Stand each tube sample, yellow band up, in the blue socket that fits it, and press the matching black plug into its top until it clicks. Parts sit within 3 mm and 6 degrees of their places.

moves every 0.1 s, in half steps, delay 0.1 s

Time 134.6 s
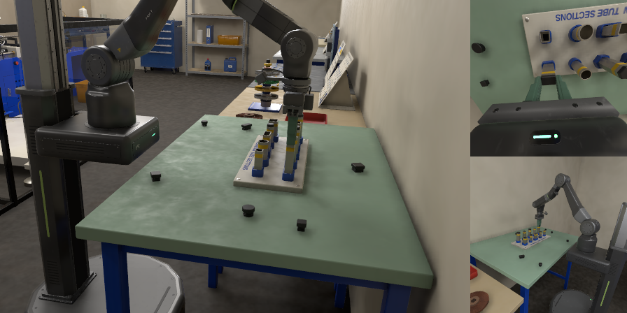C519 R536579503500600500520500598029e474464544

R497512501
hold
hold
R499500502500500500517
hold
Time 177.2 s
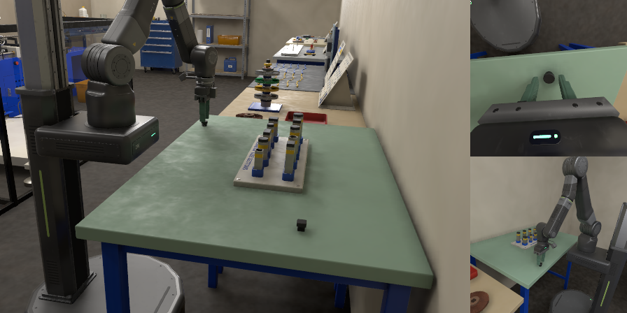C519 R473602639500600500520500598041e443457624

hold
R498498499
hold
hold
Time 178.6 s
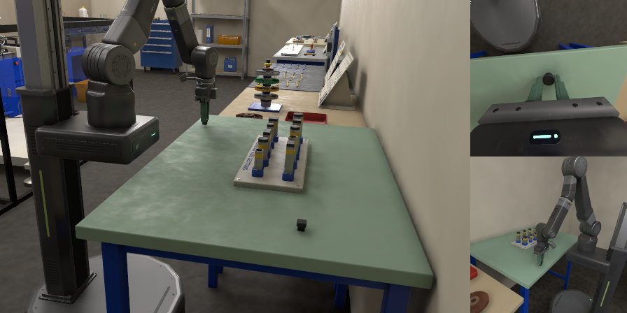C519 R474601638500600500520500598023e443456622

R536442434
R542444424
R546450419
R547456415
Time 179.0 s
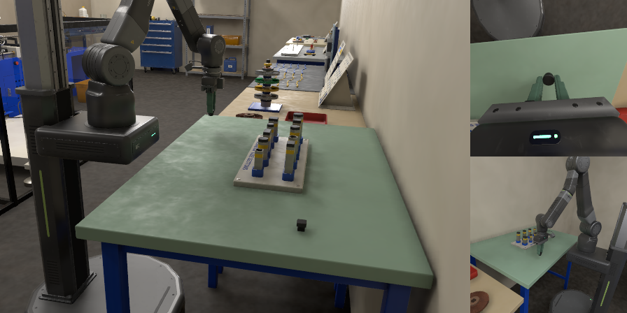C519 R482588623500600501520499598023e442447604

R548460413
R549466412
R551470410
R552474408
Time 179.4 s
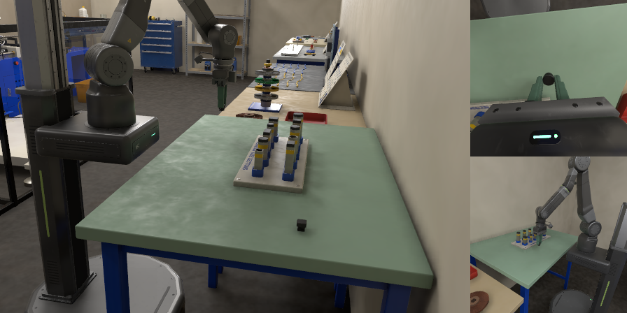C519 R493580605500600501520499598023e443444592

R552478408
R552482408
R552486408
R552488408
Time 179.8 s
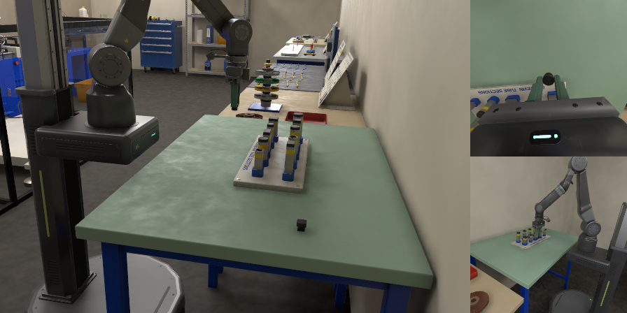C519 R502575588500600501520499598023e446444585

R553488407
R553490407
R553494407
R552496408
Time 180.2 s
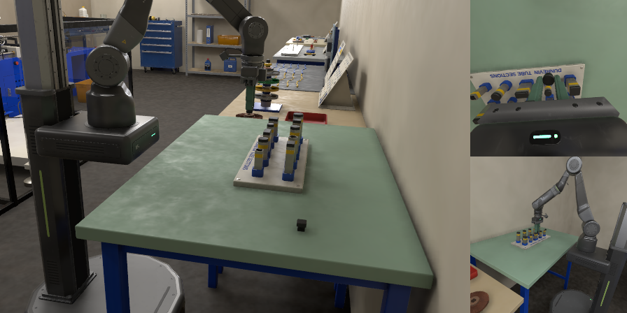C519 R515573566500600501520499598023e454447574

R550496408
R552498408
R552500408
R550500408
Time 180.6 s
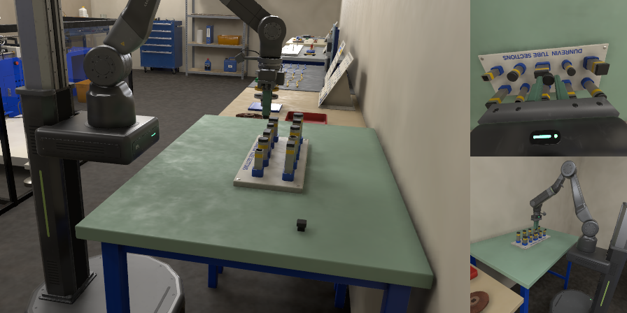C519 R527572547500600501520500598023e463452565

R549502412
R546504419
R539506431
R528506449
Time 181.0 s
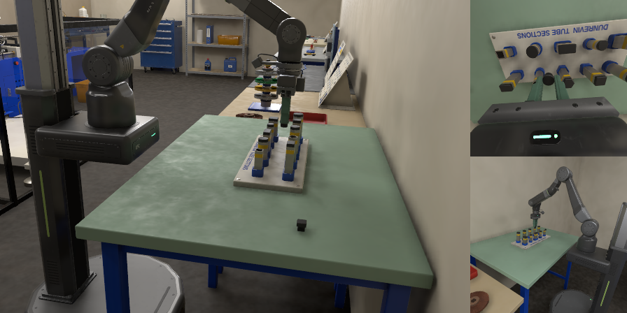C519 R538573528500600500520500598023e471458557

R516506470
R505502487
hold
hold
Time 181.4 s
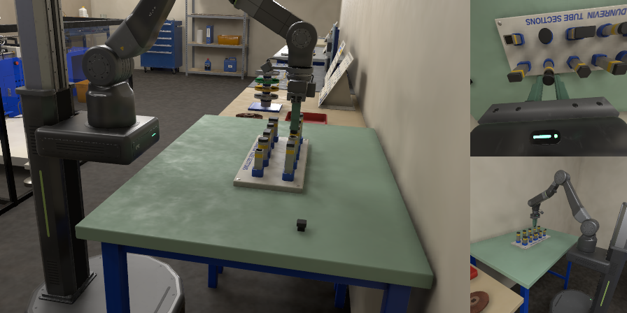C519 R541574522500600500520500598023e473460554

hold
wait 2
R497498503
hold
hold
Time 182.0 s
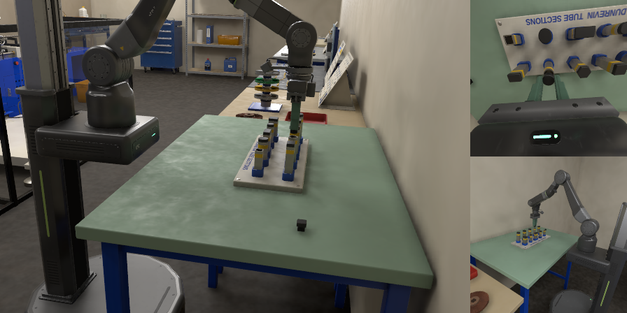C519 R541574523500600500520500598023e473460554

hold
R497508501
R497516503
R497518503
R497516501
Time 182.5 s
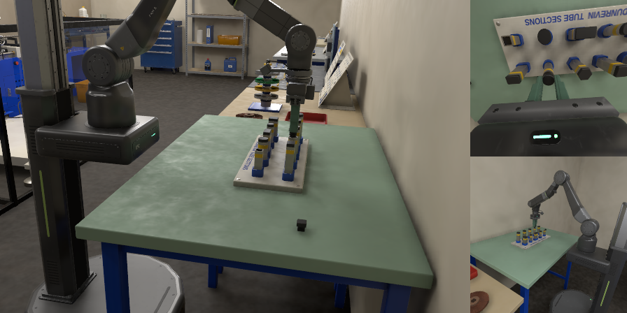C519 R540577523500600500520500598023e474461554

R498518499
R498520499
R499516502
R497514503
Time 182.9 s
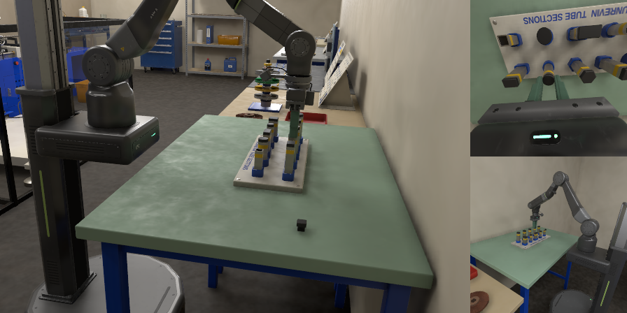C519 R541580523500600500520500598023e476463554

R497516503
R497512503
R497500503
R497486503
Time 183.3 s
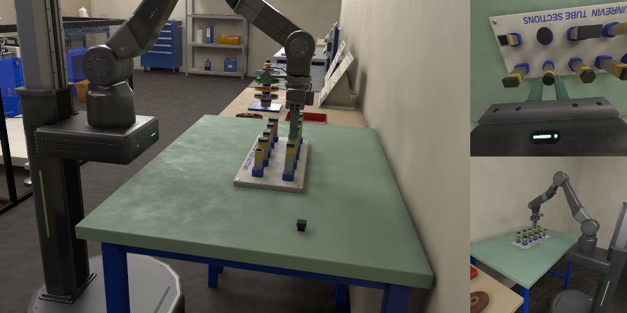C519 R541580523500600500520500598023e476463554

R497484501
hold
hold
hold
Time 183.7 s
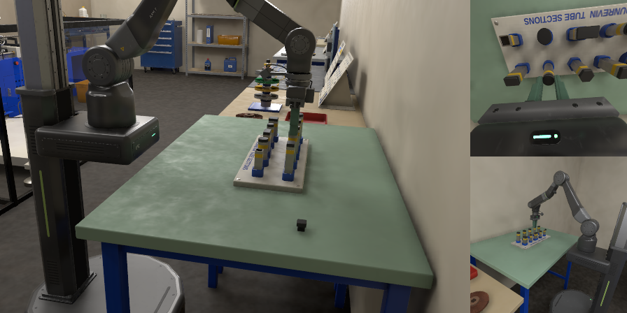C519 R540578523500600500520500598023e475462554

R497504501
R497510501
R497510501
hold
hold
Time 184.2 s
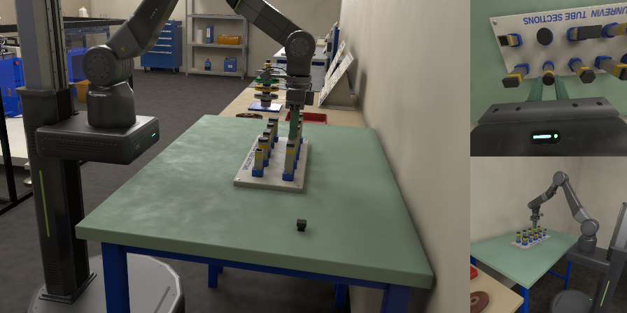C519 R540580523500600500520500598023e476462554

R499500502500500500518
hold
hold
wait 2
R497498501
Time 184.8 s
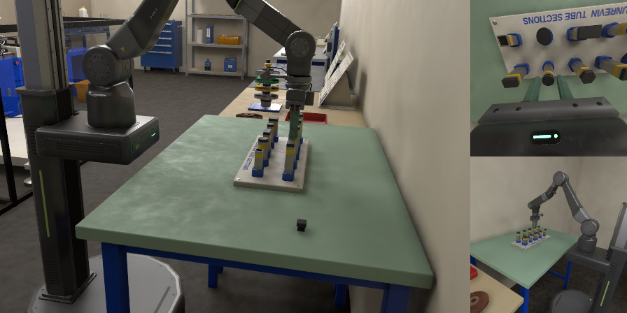C519 R541580523500600500520500598041e476463554

R497486497
R497468492
R497462473
R494470442
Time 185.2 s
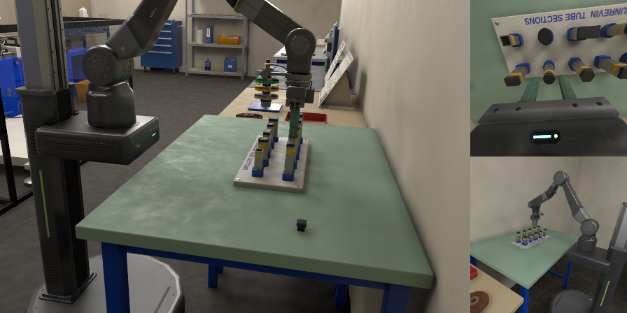C519 R540577522500600500520500598041e474461554

R494482414
R492492403
R493498401
R493500399
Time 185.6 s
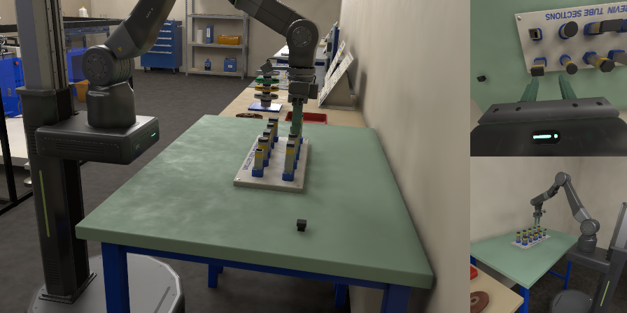C519 R539573506500600500520500598041e474463546

R492502398
R491506400
R490510402
R492516403
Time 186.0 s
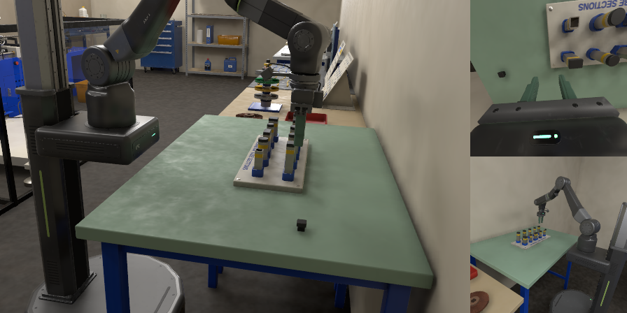C519 R538574484500600500520500598041e475469534

R494522404
R493530405
R494538410
R493548416
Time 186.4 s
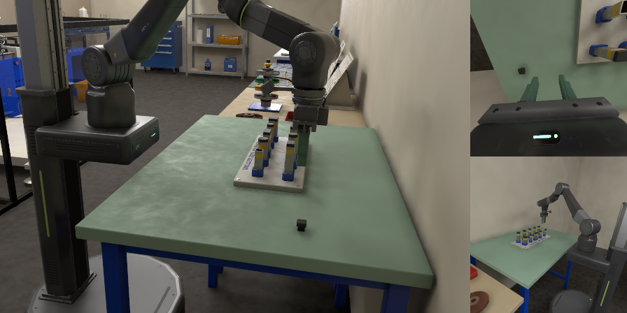C519 R537579463500600500520500598041e478479522

R494558427
R495564440
R495560457
R497548473
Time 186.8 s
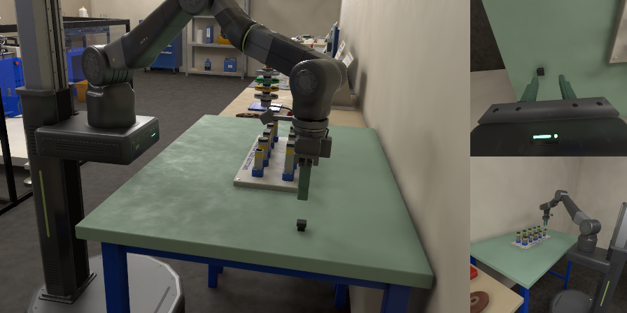C519 R536591447500600500520500598041e481494511

R499530487
hold
R497500501
hold
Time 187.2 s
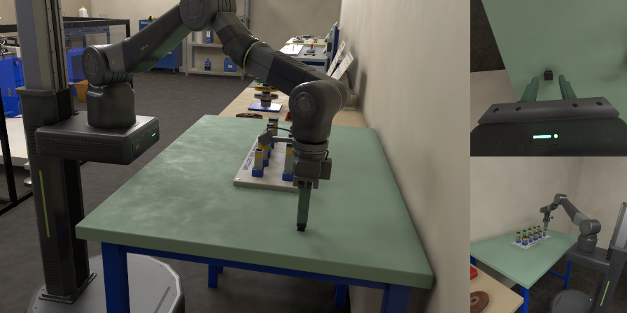C519 R536599443500600500520500598041e482500507

hold
R499518502500498500500
R497534501
R497528501
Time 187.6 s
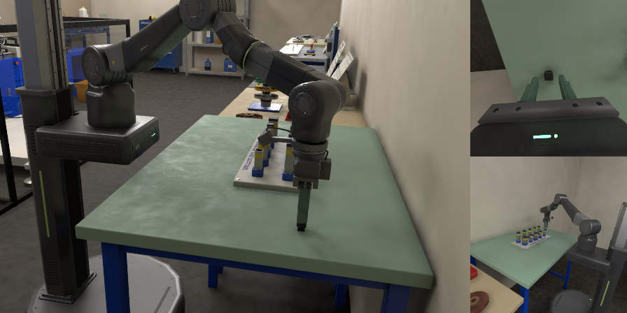C519 R536601443500600500519500598041e483502507

hold
hold
hold
R499498504500500500460
hold
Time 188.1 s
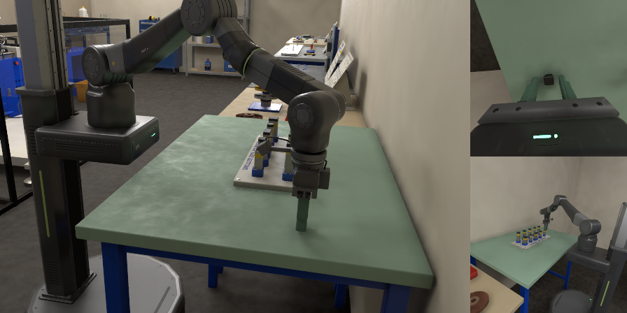C519 R536604442500600500519500598041e483503506

hold
hold
hold
hold
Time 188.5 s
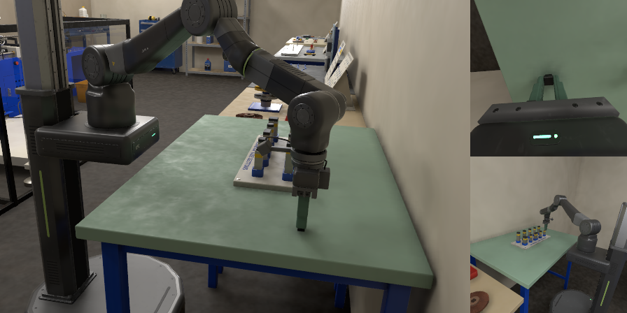C519 R536604443500600500519500598019e483503507

R499494502
R497476507
R494456515
R488438536
R483430556
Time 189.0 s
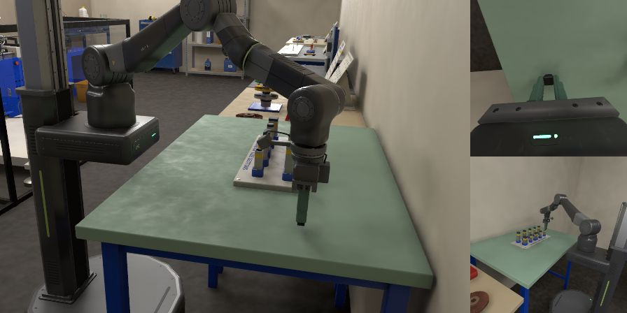C519 R535599444500600500519500598019e482499508

R478430575
R474436586
R471448594
R471458600
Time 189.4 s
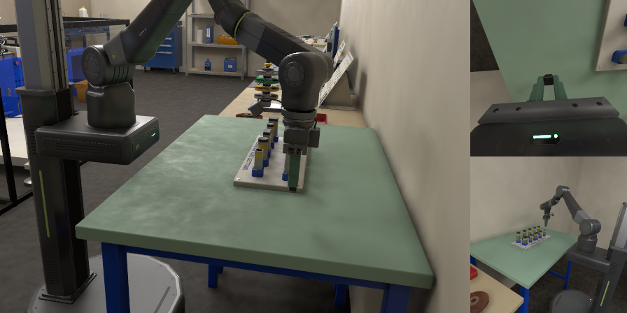C519 R531585458500600500519500598019e477480518

R469470604
R468478606500502500500
R468486606
R468490606
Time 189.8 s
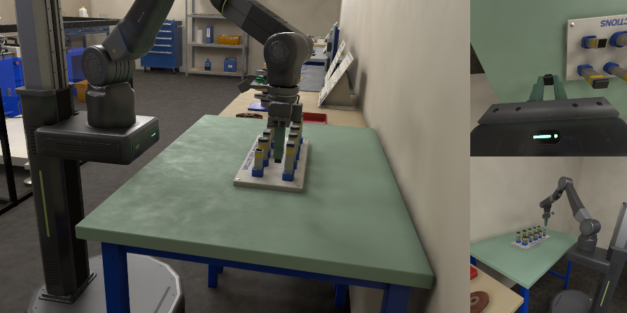C519 R525579480500600499520500598019e470465531

R471496600
R472502590
R477508571
R483510549
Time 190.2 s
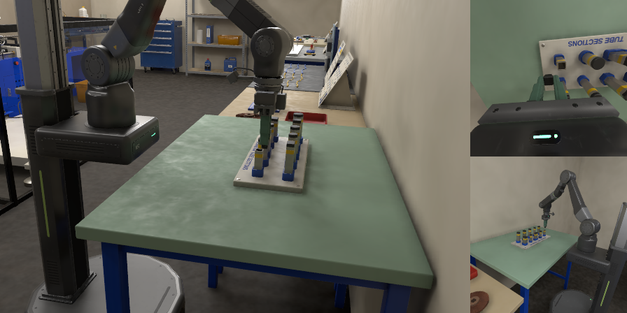C519 R519578501500600499520501598019e465457543

R492506527
hold
hold
hold
